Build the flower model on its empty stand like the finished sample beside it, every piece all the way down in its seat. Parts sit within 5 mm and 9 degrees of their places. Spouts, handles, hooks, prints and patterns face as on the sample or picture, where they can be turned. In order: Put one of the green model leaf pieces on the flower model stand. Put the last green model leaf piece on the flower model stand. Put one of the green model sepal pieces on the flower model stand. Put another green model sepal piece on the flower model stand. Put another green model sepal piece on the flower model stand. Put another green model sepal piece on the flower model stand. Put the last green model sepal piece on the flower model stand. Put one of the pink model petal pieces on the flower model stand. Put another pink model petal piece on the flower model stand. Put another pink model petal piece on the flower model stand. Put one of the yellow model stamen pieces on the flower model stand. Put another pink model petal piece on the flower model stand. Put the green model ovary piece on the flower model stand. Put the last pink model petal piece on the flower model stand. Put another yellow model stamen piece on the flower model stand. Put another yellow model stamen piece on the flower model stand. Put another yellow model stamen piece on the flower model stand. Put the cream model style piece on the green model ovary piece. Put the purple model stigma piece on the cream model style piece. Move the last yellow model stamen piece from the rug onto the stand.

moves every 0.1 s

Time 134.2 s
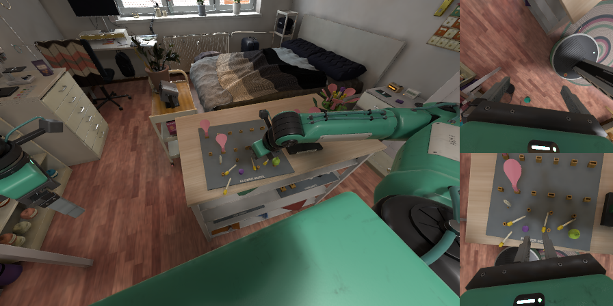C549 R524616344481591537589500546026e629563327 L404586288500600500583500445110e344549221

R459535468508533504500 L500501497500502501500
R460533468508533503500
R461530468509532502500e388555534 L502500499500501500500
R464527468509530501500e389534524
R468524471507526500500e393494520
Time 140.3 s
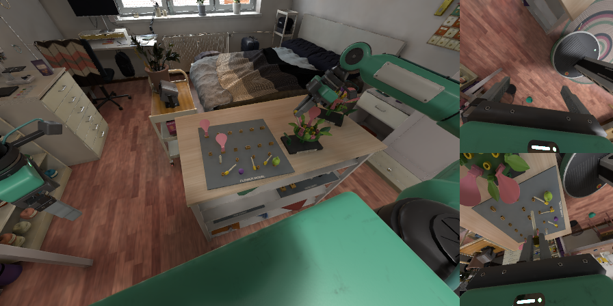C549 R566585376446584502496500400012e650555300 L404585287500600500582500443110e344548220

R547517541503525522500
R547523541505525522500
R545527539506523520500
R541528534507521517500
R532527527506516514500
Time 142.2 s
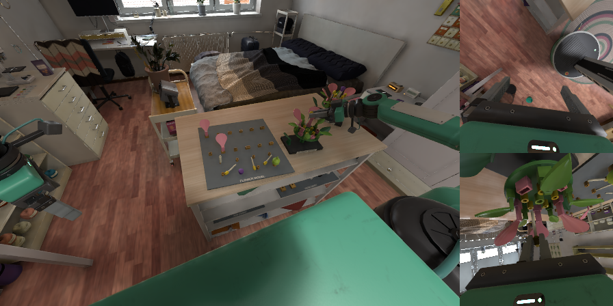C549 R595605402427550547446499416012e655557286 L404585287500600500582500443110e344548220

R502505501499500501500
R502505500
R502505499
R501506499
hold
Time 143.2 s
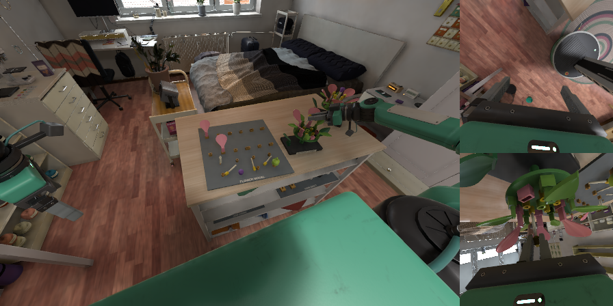C549 R595610402426549547446498416012e654557288 L404587287500600500582500443110e344549220

R500513500
R500508500
hold
hold
R501505499
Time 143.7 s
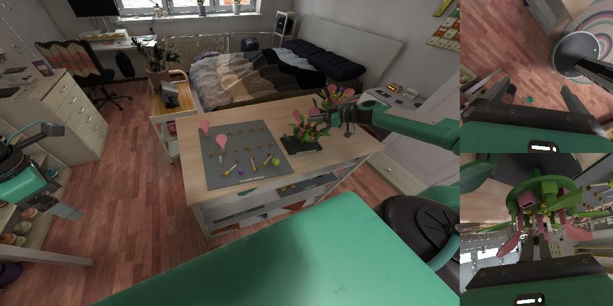C549 R595611403427549547446499416012e654557289 L404587287500600500582500443110e344549220

R501503499499500500512 L502500500
hold
hold
R502500499
hold
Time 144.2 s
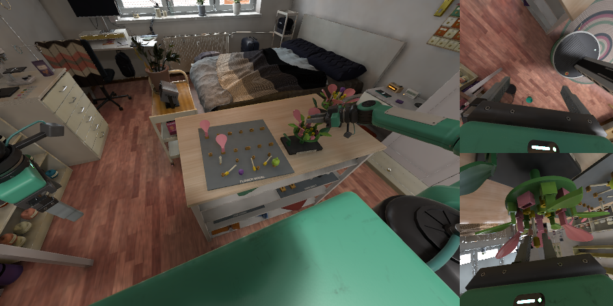C549 R595612402427549547446498416024e654557289 L404587287500600500582500443110e344549220

hold
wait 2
R501499499
R501496499
R502489500
R501483500500499500500
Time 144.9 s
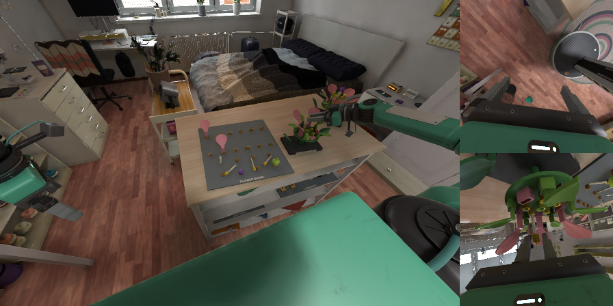C549 R595609402427549547446498416024e654556288 L404587287500600500582500443110e344549220

R497479498500497499500
R490479496499494497500
R478485492497486495500
R464492487496477492500
R451498483496468488500
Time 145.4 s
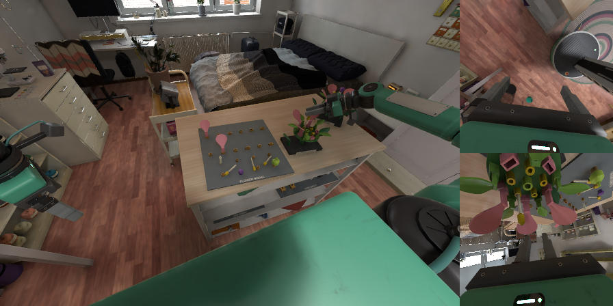C549 R585600399423557529464499407024e653556293 L404587287500600500582500443110e343549220

R442502480497462485500e473499558
R439504478500459483500e464494563 Le500500498
R439504478502457482500
R440506479505457483500
R441510481507458484500
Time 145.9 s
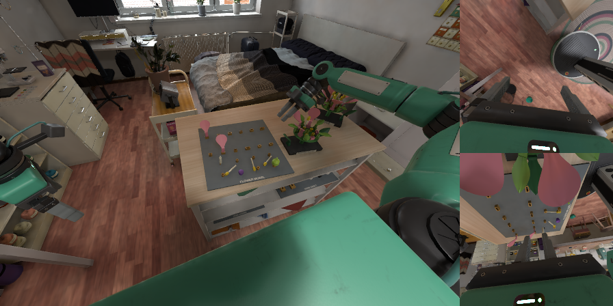C549 R552602388444580478537501407024e636554320 L404587287500600500582500443110e344548219

R441518483510458485500e440491557
R441526484512458487500
R442533486513458489500
R441537487515458492500
R442539488516459495500e432503535
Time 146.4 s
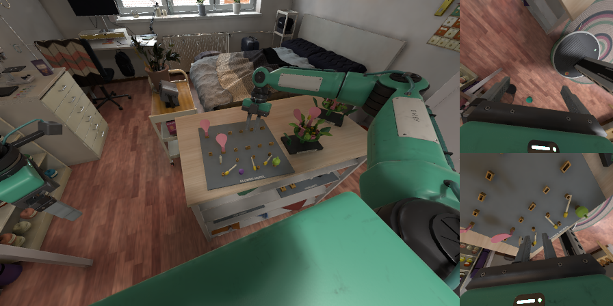C549 R520615380487595471592501462024e607552344 L404586287500600500582500443110e344548220

R444537490516462497500
R451533491514467499500
R460528493512473500500
R472521495509481501500
R482515497506488502500
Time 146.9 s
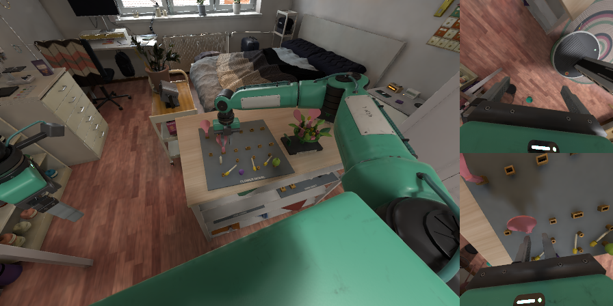C549 R496632376501600492599500517024e585556353 L405587287500600500582500443110e344548220

R492509498503494502500
R498506499501497501500
hold
hold
hold
hold
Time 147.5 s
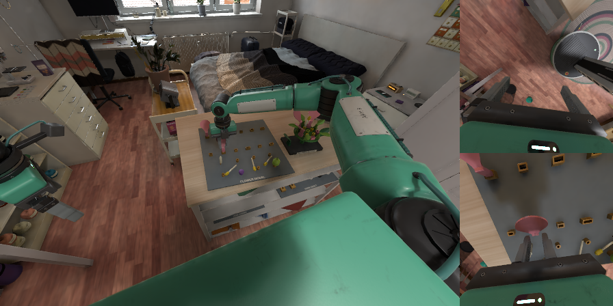C549 R493634376500600495597501523024e583557353 L405587287500600500582500443110e344548220

hold
hold
R502500499
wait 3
R501506497
R501511495e486503503
R501516495
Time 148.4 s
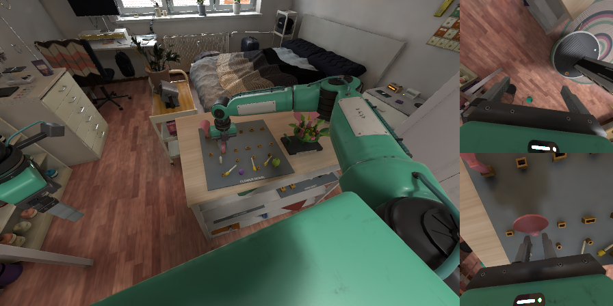C549 R493637374500600494597501523024e582558353 L405587287500600500582500443110e344548220

R501516497
R502514497
R502509498
hold
hold
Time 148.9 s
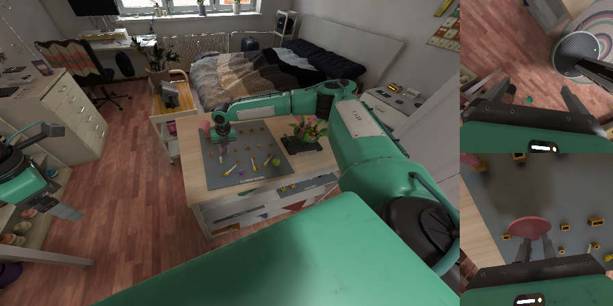C549 R493642374500600494597501523024e582560353 L405587287500600500582500443110e344548220

R501501500501500500494
hold
R501500499500500500494
hold
R502500499500500500495
hold
R502501499500500500495
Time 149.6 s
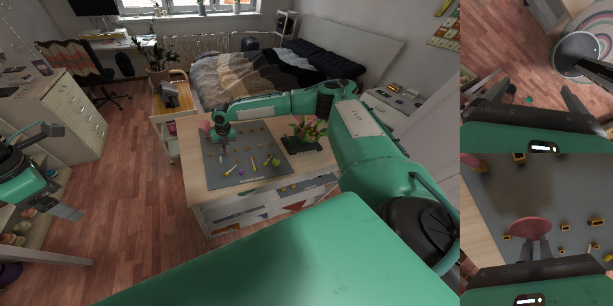C549 R493642374500600495597501523014e582560353 L405587287500600500582500443110e344548220

hold
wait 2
R502501499503500501500
R502500499506500501500
R502498499
R501497499
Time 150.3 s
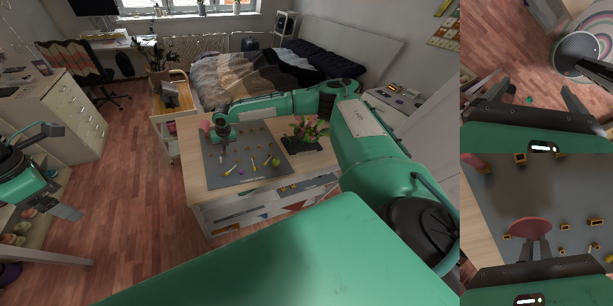C549 R493642374499600500597501523014e583560353 L405587287500600500582500443110e344548220

R501493499
R501490499
R502489499
R502490500
R501494500
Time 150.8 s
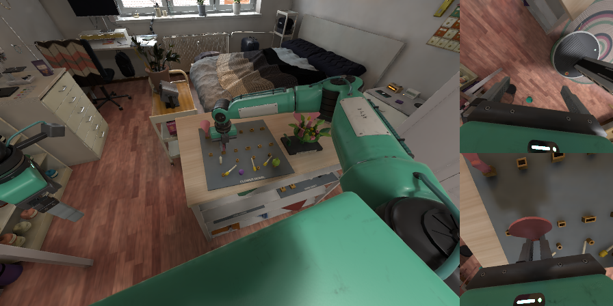C549 R493637374499600500597500523014e584558353 L405587287500600500582500443110e344548220

hold
hold
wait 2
R502498499
R502495499
R502488500
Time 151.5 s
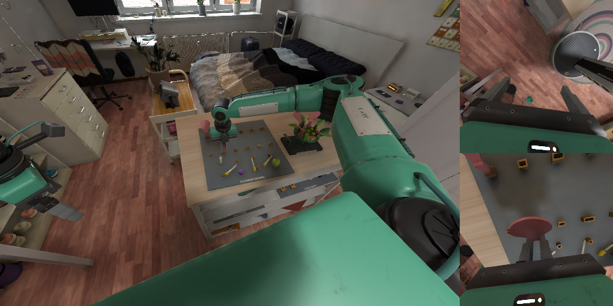C549 R493635374499600500597500523014e584557353 L405587287500600500582500443110e344548220

R503480500500501501500e493489501
R511470501500505501500
R521461502500510500500
R536457505500517500500
R549454508500523500500
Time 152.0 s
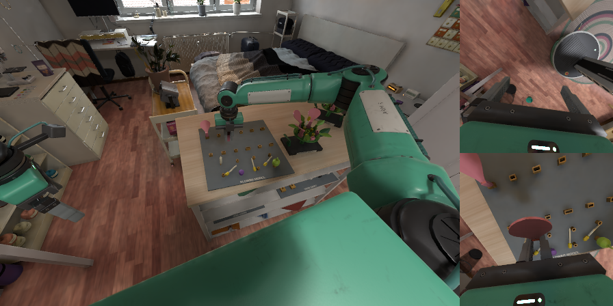C549 R502619375499600501600501508014e594549350 L405587287500600500582500443110e344548219

R560455509499528500500e538481482
R565456510499531500500e540482478
R568463511500533500500e537489477
R569472511500533499500e535494476
R569484511500533500500
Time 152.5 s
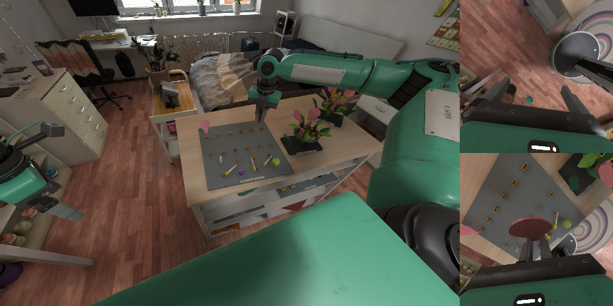C549 R535597381499600501589501454014e620542334 L404587287500600500582500443110e344548220

R568493511500532500500
R569500511499532499500
R569505511500533499500
R568512511500533500500e519508480
R568519511500532500500e516506481
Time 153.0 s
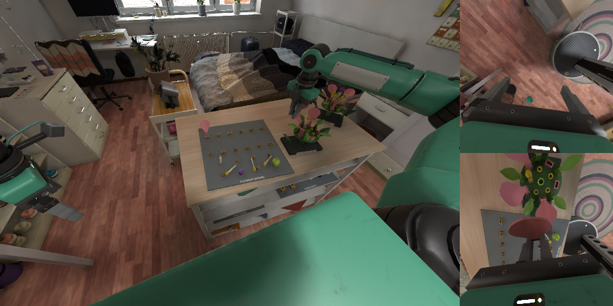C549 R571597387499600500546501411014e638548318 L404587287500600500582500443110e344548219

R566526510500531499500
R563530510500530499500
R553529508500525500500
R544527506501520500500
R531522504501514499500
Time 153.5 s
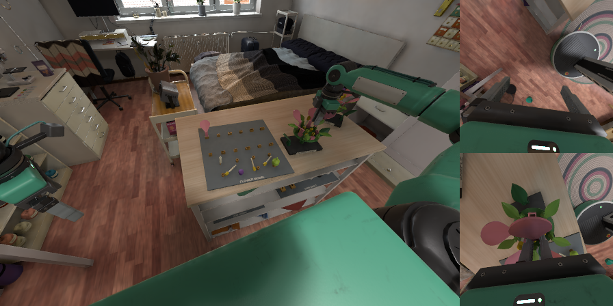C549 R600611392499600500497500400014e645553307 L404587287500600500582500443110e344548219

R520516503500509499500
R511511501500505500500
R505507500
R502504499
R501502499500500500500
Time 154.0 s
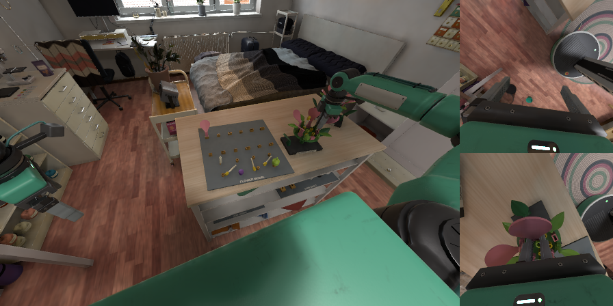C549 R606616394499600501488500401014e646554307 L404587287500600500582500443110e344548219

hold
hold
hold
hold
R501502499
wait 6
R501503500
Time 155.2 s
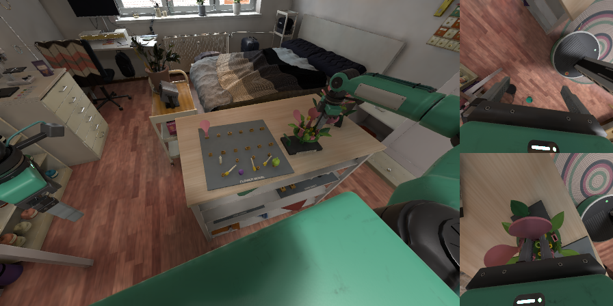C549 R606617393499600500488500401014e646554307 L404587287500600500582500443110e344548219

R501504500
R501505499
R501506499
R501507499
R501508500
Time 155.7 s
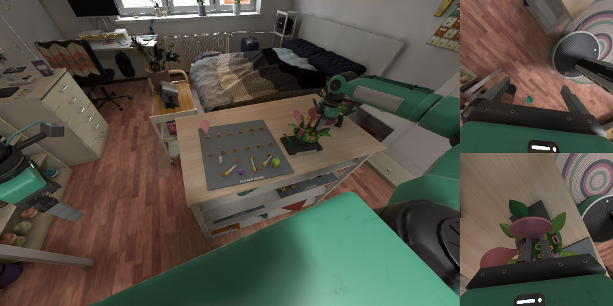C549 R606619393499600500488500401014e646554307 L404587287500600500582500443110e344548220

R501506500
hold
hold
R501506499500500500490
R501511499
R501515499
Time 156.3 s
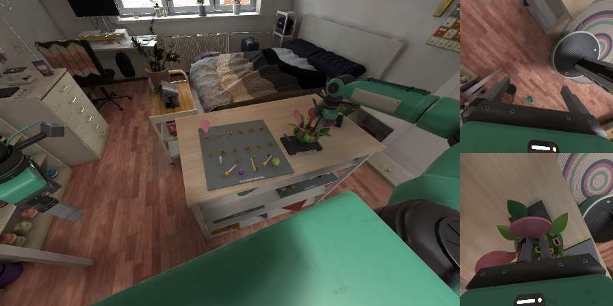C549 R606622394500600500488500401014e645555308 L404587287500600500582500443110e344548220

R502514500
hold
R502511499500500501500
hold
hold
R501507499
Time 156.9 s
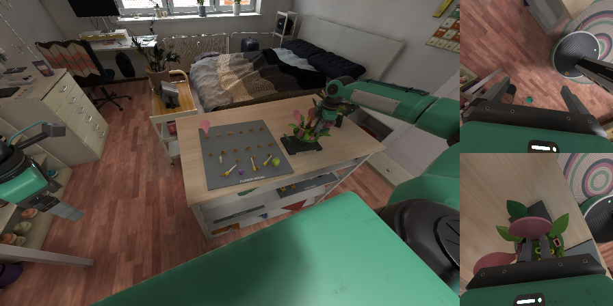C549 R606622394500600501488501401014e646555308 L404587287500600500582500443110e344548221

R501503499500500501512
R501502500
hold
hold
R501500498500500500500
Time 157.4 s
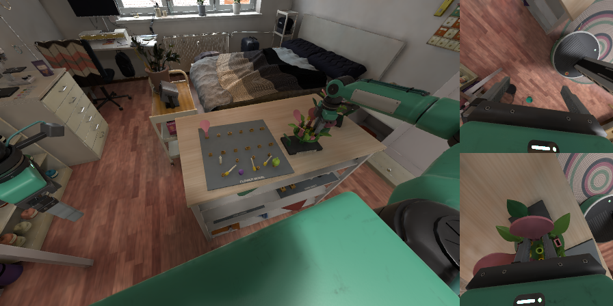C549 R605623394499600501488501401026e645555307 L404587287500600500582500443110e344548219

hold
hold
hold
hold
R502498499
R501493499
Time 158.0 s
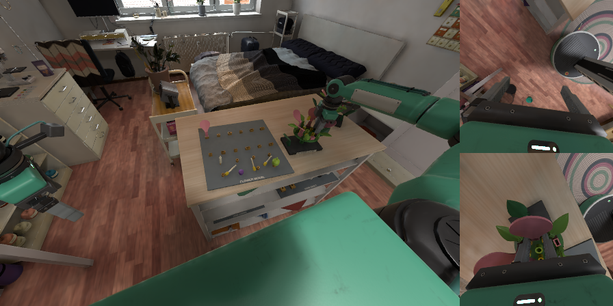C549 R606622393499600501488501401026e645555307 L404587287500600500582500443110e344548219

R500482499
R499472498500497500517
R493465494500490500500
R485465488500483500500
R473471480500472500500e495493506
